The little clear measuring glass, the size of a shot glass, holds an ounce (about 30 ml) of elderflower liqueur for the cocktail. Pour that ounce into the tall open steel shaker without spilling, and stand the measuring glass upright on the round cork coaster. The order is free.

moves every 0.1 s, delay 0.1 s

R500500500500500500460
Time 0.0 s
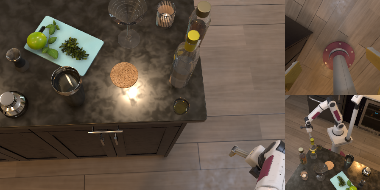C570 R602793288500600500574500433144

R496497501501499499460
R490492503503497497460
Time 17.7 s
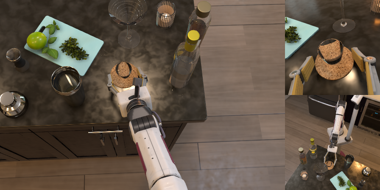C570 R489755362477553582596500527092

hold
R500499499
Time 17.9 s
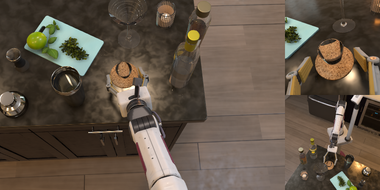C570 R489755362477553582596500527100

R501496495
R503491490
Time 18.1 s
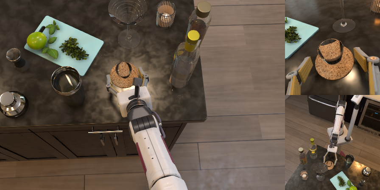C570 R489755362477553582596500527100

R506482481
R508475475
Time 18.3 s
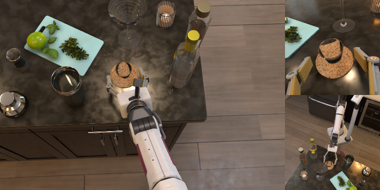C570 R489753360477553582596500527100

R509470470
R509470471
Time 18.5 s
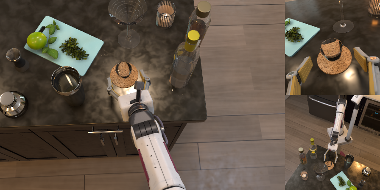C570 R491749356477553582596500527100

R507475477
R505482484
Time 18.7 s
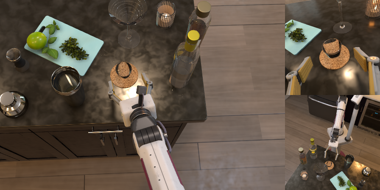C570 R492744351477553582596500527100

R502490492
R501495496
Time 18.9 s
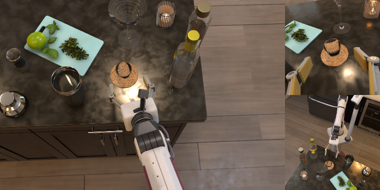C570 R493740347477553582596500527100

hold
hold
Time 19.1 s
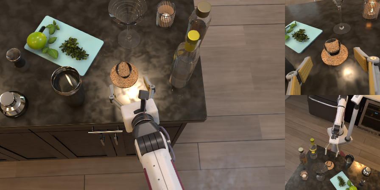C570 R493739346477553582596500527100

hold
hold
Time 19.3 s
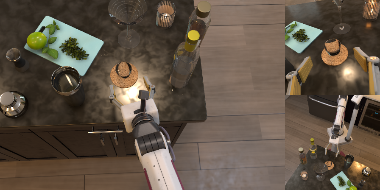C570 R493739346477553582596500527100

hold
hold
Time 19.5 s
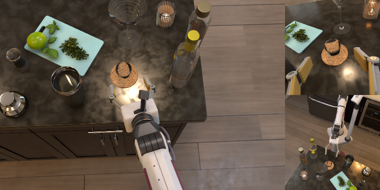C570 R493739346477553582596500527100

hold
hold
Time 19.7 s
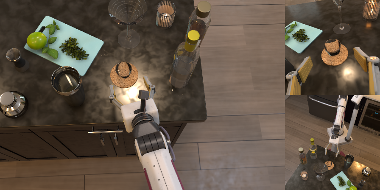C570 R493739346477553582596500527100

hold
hold
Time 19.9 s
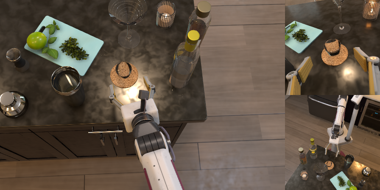C570 R493739346477553582596500527100

hold
hold
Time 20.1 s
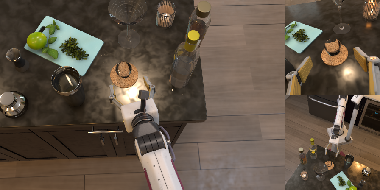C570 R493739346477553582596500527100

hold
hold
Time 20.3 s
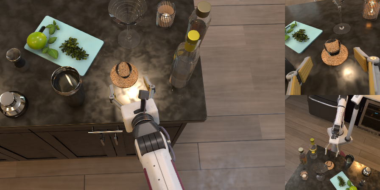C570 R493739346477553582596500527100

hold
hold
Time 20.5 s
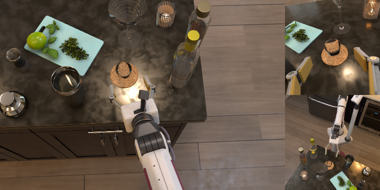C570 R493739346477553582596500527100

done
